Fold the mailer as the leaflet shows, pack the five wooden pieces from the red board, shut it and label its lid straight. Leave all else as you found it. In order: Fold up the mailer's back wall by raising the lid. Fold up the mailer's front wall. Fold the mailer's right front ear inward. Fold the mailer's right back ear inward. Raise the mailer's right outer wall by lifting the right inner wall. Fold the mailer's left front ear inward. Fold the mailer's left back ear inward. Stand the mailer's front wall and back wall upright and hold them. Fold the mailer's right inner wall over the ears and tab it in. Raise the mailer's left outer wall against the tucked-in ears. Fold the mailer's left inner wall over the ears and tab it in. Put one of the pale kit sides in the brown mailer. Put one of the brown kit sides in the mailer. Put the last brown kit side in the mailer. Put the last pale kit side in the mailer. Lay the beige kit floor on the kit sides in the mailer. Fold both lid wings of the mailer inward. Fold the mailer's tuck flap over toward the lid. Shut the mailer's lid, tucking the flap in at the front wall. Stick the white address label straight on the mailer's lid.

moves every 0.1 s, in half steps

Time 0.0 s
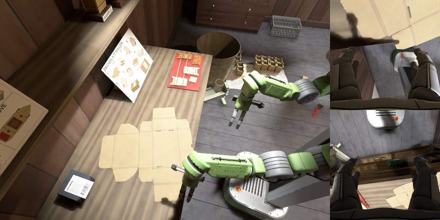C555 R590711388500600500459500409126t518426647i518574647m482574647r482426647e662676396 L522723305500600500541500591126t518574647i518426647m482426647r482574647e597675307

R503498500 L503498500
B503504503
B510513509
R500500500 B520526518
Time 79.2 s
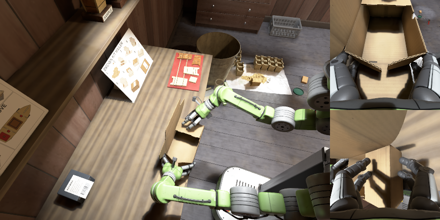C555 R525727386432569475531558576064t518460647i518540647m482540647r482458647e638695369 L510736336530562573592500462126t518583641i518417641m482426645r482575645e567690279

R499504499508502500500t500503500i500495500m500495500r500504500 Lt500498501i500503502m500497499r500503499
R494512497520504500500t500507499i500490499m500490499r500509499 Lt500499501m500497499
R491516495525506499500t500501500i500501500m500501500r500503500 Li500503502r500502499
R490516493528506499500t500501500i500499500m500501500r500501500 Li500503501m500498499r500502499
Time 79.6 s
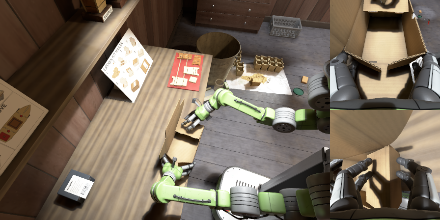C555 R524729386431571485533549581053t518465646i518534646m482535646r482462647e639696368 L510736336530562573592500462126t518584641i518416641m482423644r482578644e567690279

R490516493525504499500t500501500i500498500m500497500r500502500
R493518499523504500500t500507499i500489499m500489499r500509499
R496518501521502498500m500488499r500510499 Li500502501r500501499
R497518500520502497500m500491499 Lt500499500
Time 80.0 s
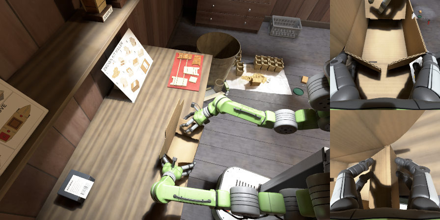C555 R522733386432573499535534587043t518469646i518528646m482533646r482464646e639697367 L510736336530562573592500462126t518584641i518416641m482422644r482579643e567690279

R497516500517502497500t500502500i500496499m500492499 Lm500499500
R497514500514502497500t500502500i500496499m500492499r500507499 Lr500501500
R499512501511500497500t500503500i500496499m500492499r500507499
R500510500510500496500t500503499i500495499m500491498r500507499
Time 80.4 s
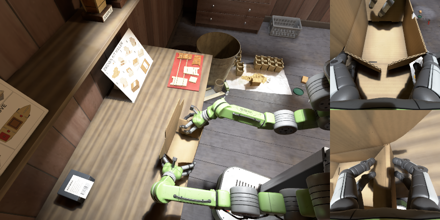C555 R522735387434575508536523590036t518472646i518524645m482528645r482470645e638698367 L510736336530562573592500462126t518583641i518416641m482421644r482580643e567690279

R501510501510500496500t500503499i500495499m500491498r500507499
R501512501510500496500t500509498i500488497m500485497r500513498
R501512501510500496500t500510498i500488497m500484497r500514497
R501510501508500497500t500509498i500488497m500485497r500513497
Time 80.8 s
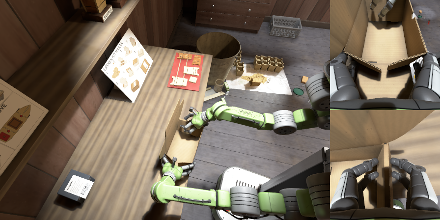C555 R522737388436576514537514592021t518480644i518517643m482521644r482478644e638698366 L510736336530562573593500462126t518584641i518416641m482421644r482580643e567690279

R501510501506500497500t500505499i500490497m500487497r500511497
R501510501506500497500t500503499i500490497m500488496r500510497
R503510503507500496500t500504499i500490496m500488496r500512496
R506508506510500496500t500505499i500489496m500487496r500514496
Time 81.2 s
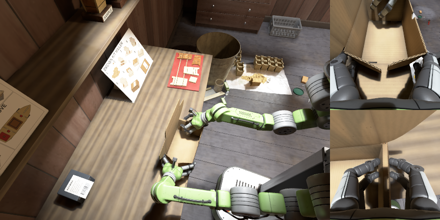C555 R522737388438576518537509592015t518484643i518515643m482517643r482479644e637698366 L510736336530562573593500462126t518584641i518416641m482421644r482580643e567690279

R507508507510500496500t500505498i500488495m500487495r500516494
R510508510510500496500t500506498i500487495m500486495r500518494
R510506510508500494500t500507497i500485494r500520493
Rt500507497i500484493m500485494r500521492
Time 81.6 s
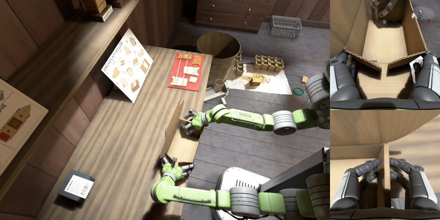C555 R523737389440576523537502593014t519485643i518515643m482516644r482478644e637698366 L510737336530562573592500462126t518584641i518417641m482421644r482580643e567690279

R506504503t500508497i500483492m500484493r500522492
R506502503t500507497i500482492
R504500501
R504498501
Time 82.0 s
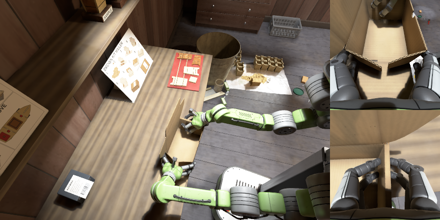C555 R523737390440577523538501593013t519485643i518515643m482515644r482479644e637698366 L510737336530562573592500462126t518584641i518417641m482421644r482580643e567690279

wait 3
Rt500504498i500487494m500489495r500515495
Rt500501500i500496499m500497499r500505499
Rt500499500i500501500m500501500r500499500
Rt500499500i500501500m500501500r500499500
Rt500498500i500502500m500502500r500499500
Rt500498500i500502500m500502500r500498500
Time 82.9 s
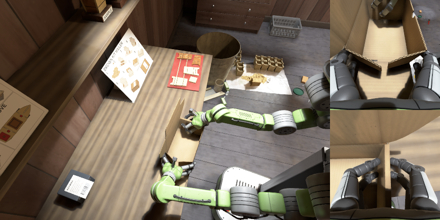C555 R524737390441577523538501593018t519483643i518517644m482517644r482476644e637698366 L510737336530562573592500462126t518584641i518417641m482421644r482580643e567690279

Rt500497500i500503500m500503500r500498500
Ri500502500r500498500
hold
hold
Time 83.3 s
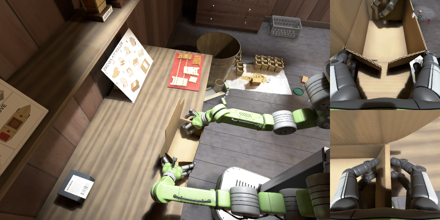C555 R524737390441577523537501593023t519480643i518519644m482520644r482473644e637698366 L510737336530562573592500462126t518584641i518417641m482421644r482580643e567690279

Rr500501500
hold
Rr500502500
R501506501
R501512501t500496504i500502503m500502503r500496503
R503510500t500498504i500501503m500500503
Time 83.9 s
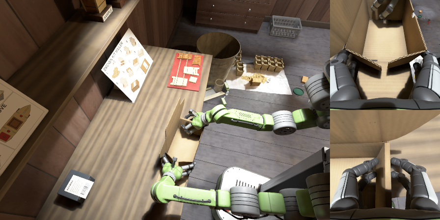C555 R524739390441577523537501593027t519478645i518521645m482521646r482470646e637698366 L510737336530562573592500462126t518584641i518417641m482421644r482580643e567690279

Ri500499502r500497502
Rt500504500i500496500m500496500
Rt500499500i500495500m500494500
Rt500499500i500495500
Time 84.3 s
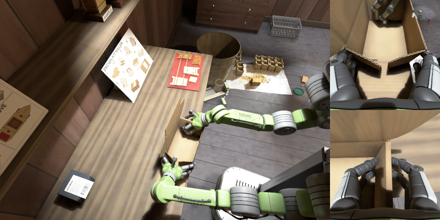C555 R524739390441577523537501593024t519478647i518518647m482518647r482468647e637698366 L510737336530562573592500462126t518584641i518417641m482421644r482580643e567690279

Ri500499500m500495500
Rt500506498i500494497m500493497r500508498
Rt500514495i500483493m500483492r500520495
Rt500521492i500474487m500474486r500530490
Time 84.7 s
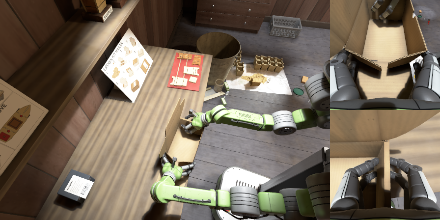C555 R524739390441577524537500593017t519482645i518514645m482514645r482474646e637698366 L510737336530562573592500462126t518584641i518417641m482421644r482580643e567690279

Rt500519492i500474487m500474486
hold
Rm500476488r500518493
R501496499i500482491m500482491r500510497 Lt500498501
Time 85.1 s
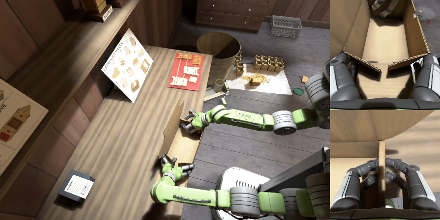C555 R524739390441577524537500593004t519487643i518507643m482506642r482486642e637698366 L510736336530562573592500462126t518584640i518416641m482421644r482580643e567690279

R500494500t500515494i500481491m500481491r500515494
R500492500
R501490499
R501492499
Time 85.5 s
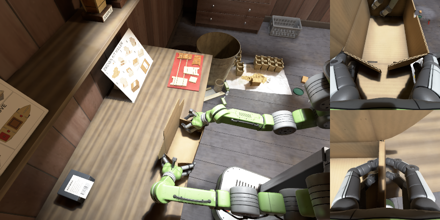C555 R524738390441577524537500593004t519487644i518507644m482507643r482487643e637698366 L510736336530562573592500462126t518584641i518416641m482421644r482580643e567690279

R501492499
hold
R501494499
R501494499r500515492
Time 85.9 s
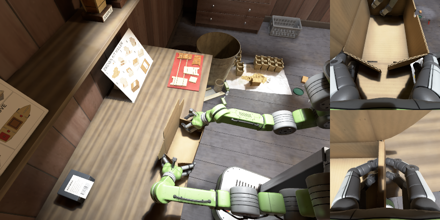C555 R524737390441577524537500593004t519487644i518507644m482507644r482487643e637698366 L510736336530562573592500462126t518584641i518416640m482421644r482580643e567690279

hold
hold
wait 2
R501508499i500482491m500481491r500516492
R501516499
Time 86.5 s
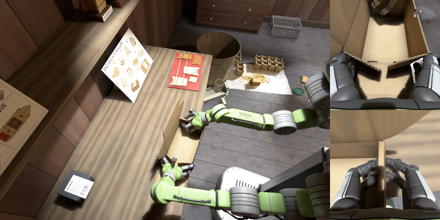C555 R524738390441577524537500593004t519487644i518507644m482507644r482487643e637698366 L510736336530562573592500462126t518584641i518416640m482421644r482580643e567690279

R501520499
R501520499i500481490r500517491
hold
R503516500
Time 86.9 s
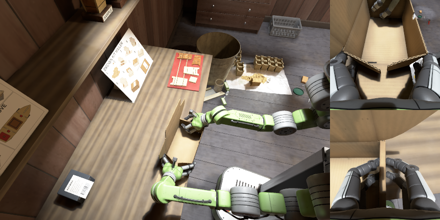C555 R523740390440576524537501593003t519488644i518507644m482507644r482487642e637699366 L510736336530562573592500462126t518583641i518415640m482421644r482580643e567690279

hold
hold
R503522500
R503526500t499514494i500481491m500482491r500518490
Ri500479488m500479488r500514494
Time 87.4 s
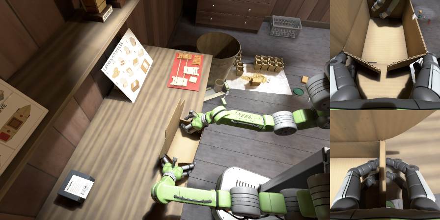C555 R523740390439576524537501593003t519488644i518507644m482507644r482487642e637699366 L510736336530562573593500462126t518583641i518415640m482421644r482580643e567690279

R503526500
hold
R504526499
hold
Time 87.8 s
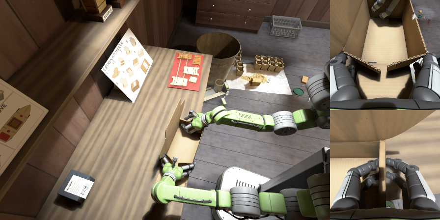C555 R523740390439576524537501593003t518488644i518507643m482507643r482487642e637699366 L510736336530562573593500462126t518583641i518415640m482421644r482580643e567690279

hold
R504536499
R504544499
R504546499
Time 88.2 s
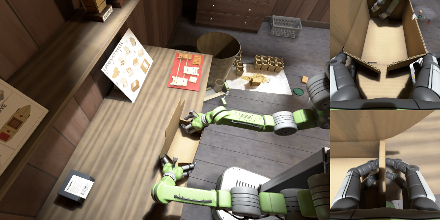C555 R523740390438575524537501593003t518488644i518507643m482507643r482487642e637699366 L510736336530562573593500462126t518583641i518415640m482421644r482580643e567690279

hold
hold
R504520499t500514494i500481491m500480491r500513495 Lt500502499i500502501m500498499r500502499
R504500499 Lt500509494i500494497m500489494r500510494
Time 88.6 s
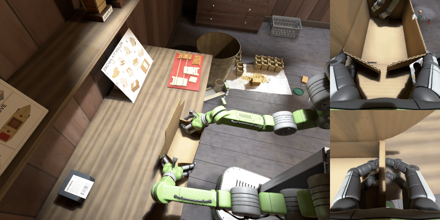C555 R523740390440576524537501593004t518488644i518507643m482507643r482487643e637699366 L510736336530562573593500462126t518584640i518415640m482420643r482581643e567690279

R503496500 Lt500515489i500486491m500480488r500519488
Rt500513494m500481490r500513494 L501496499t500515488i500484489m500480486r500519487
L498482484i500488491
Ri500483491m500483491 L492468468i500494495r500506495
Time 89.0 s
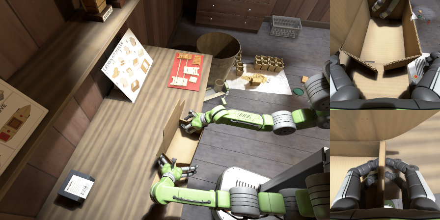C555 R523739390440577523537501593004t519487645i518507643m482505643r482485643e637698366 L509734334530562573592500462126t518600628i518399629m482399630r482601630e567690279

Rt500508497i500490496m500491496r500507497 L488462463
L488468463t500498501i500503502m500503502r500497502
R503500500500496500500 L495482473499498501500t500492507i500509506m500509506r500490506
R504500499500492500500 L501496484496498501500t500488510i500513509m500513509r500487509
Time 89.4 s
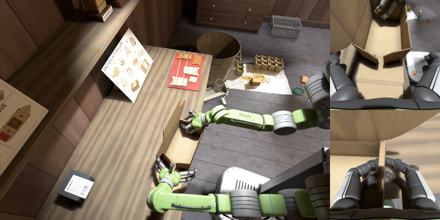C555 R523739390440577522536501593005t519487645i518507644m482505644r482484644e637698366 L507729327529562573593500463126t518596632i518403633m482404633r482595633e565686276

R504500499500490500500 L508504491496498501500t500488509i500513508m500512508r500487508
R503498497500488500500 L508502491496498501500t500487509i500510506m500510506r500489507
R503498497500488500500t500510496i500487494m500490495r500512495 L507504490496496501500t500489508i500509506m500509506r500489507
R503500497500490500500t500508497i500489495m500492496r500510496 L507506490493496502500t500490506i500511507m500512507r500488507
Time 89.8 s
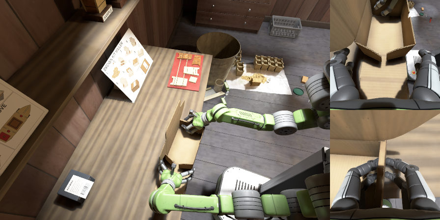C555 R524739389438577518528500596004t519487645i518507644m482505643r482484644e638698366 L508731325527565571594500465126t518581643i518416641m482417641r482582642e568687276

R501500499500494500500t500503499i500496499m500497499r500503499 L507504490t500491505i500512507m500512506r500489506
Rt500499500i500501500m500501500r500499500 L507504490496498501500t500492503i500513505m500513504r500489504
Rt500499500m500501500r500499500 L507504487494498503500t500494502i500512502m500511502r500490502
Rt500498500i500502500m500502500r500498500 L508504489494496503500t500494500i500511500m500511500r500488500
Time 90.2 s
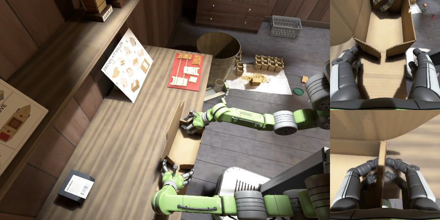C555 R524739389438577517526500596008t519485645i518509644m482506644r482482644e639699366 L509732323524568569594500467122t518571647i518432647m482432647r482568647e570687275

Rt500498500i500502500m500502500r500498500 L507502490496496501500t500495500i500511500m500512500r500489500
Rt500494500i500508501m500508501r500494501 L507506490494498500500t500494500i500512500m500512500r500489500
Rt500488501i500517502m500519502r500487502 L507504490496498501500t500491500i500512500m500512500r500489500
Ri500516502m500519502r500488502 L507504490496498501500t500491500i500512500m500512500r500489500
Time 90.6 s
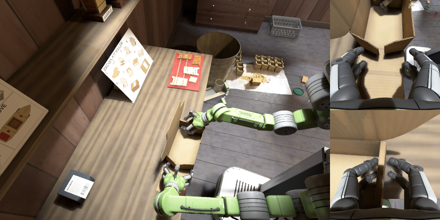C555 R524740389438577517526500596028t519476646i518520646m482518645r482473646e638699366 L510733320522571567595500469099t518561647i518446647m482447647r482554647e573688275

Ri500512501r500492501 L507504490494498503500t500491500i500511500m500511500r500489500
R503494500m500507501r500498501 L507504490494498503500t500492500i500505500m500505500r500496500
R503472500t500499500i500503500r500501500 L508504491496496501500t500491500i500505500m500504500r500496500
R503446500t500499500r500502500 L507502490496496501500t500491500r500497500
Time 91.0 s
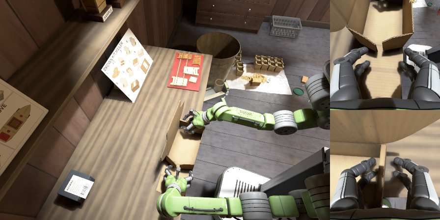C555 R524736389438577517526500596040t519472646i518528646m482528647r482469646e638698366 L511734318520573565596500471080t518550647i518455647m482455646r482546647e575689275

R501434501m500501500r500502500 L507504490496498501500t500501500i500505500m500505500r500496500
R501434501 L507504490496498501500t500495500i500514499m500514499r500486499
R501434501 L507504490494496500500t500497500i500499500m500499500r500499500
R503438500 L507504490493496502500t500495500i500502500m500501500r500497500
